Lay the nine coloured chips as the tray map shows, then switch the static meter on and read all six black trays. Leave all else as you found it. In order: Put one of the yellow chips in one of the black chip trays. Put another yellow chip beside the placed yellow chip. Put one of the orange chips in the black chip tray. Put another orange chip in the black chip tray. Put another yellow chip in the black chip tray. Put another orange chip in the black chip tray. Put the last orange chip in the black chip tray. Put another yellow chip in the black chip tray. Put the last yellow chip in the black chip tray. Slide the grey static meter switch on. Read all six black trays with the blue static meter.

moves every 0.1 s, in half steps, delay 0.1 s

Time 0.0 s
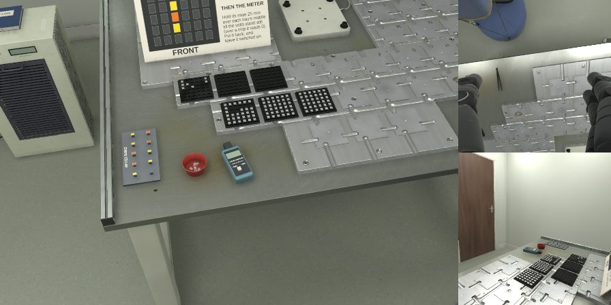C552 R647685444500600500400500503152t500408677i515590678m485590678e762578444

R500498498
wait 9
B501502503
B502508510
B504515519
B506523529
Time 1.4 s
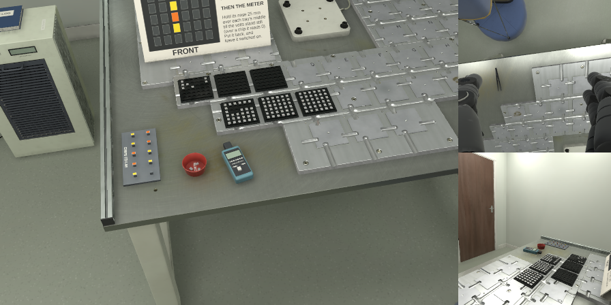C552 R643685442499600500400499500152t500408677i515590678m485590678e757578446

B509531539
B510538548
R497500497 B511544557
B512550564
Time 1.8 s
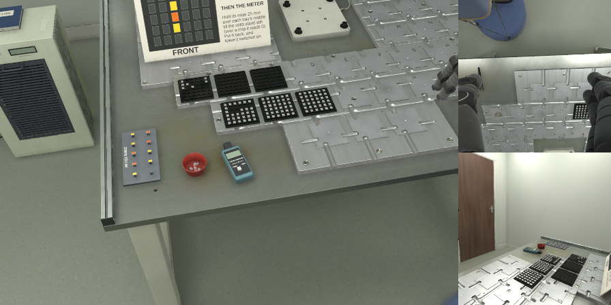C552 R617685433499600500401499487152t500408677i515590678m485590678e730578452

B513555570
B514559575
B515562579
B515565582
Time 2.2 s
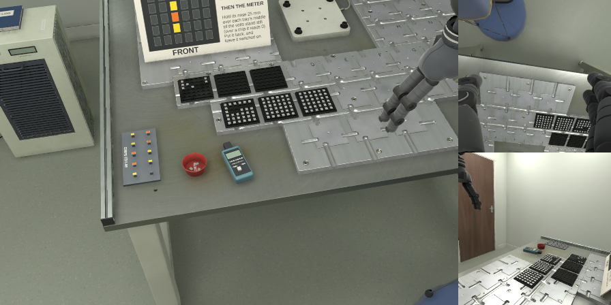C552 R582685410500600500406500466152t500408677i515590678m485590678e688578453

B515566583
B515566583
B515565583
B515563580
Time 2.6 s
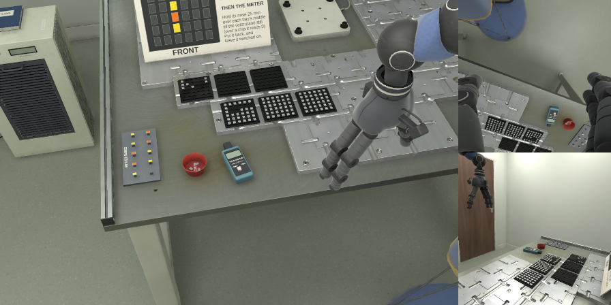C552 R552685381500600500416500446152t500408677i515590678m485590678e641578444

B514560576
B513556571
B512551565
B512546558
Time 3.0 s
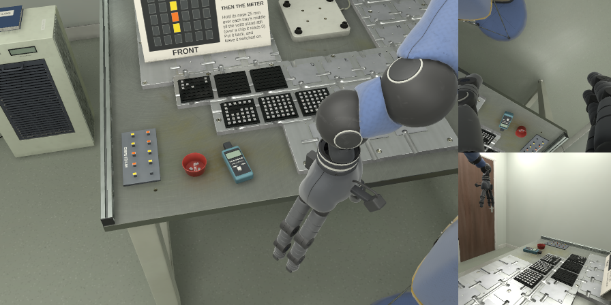C552 R528685345500600500429500429152t500408677i515590678m485590678e603578426

B510540550
B508533542
B507525532
B505517522
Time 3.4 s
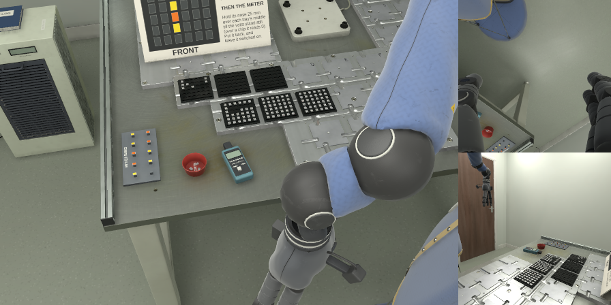C552 R517685317500600500441500420152t500408677i515590678m485590678e582578413

B503509512
hold
hold
hold
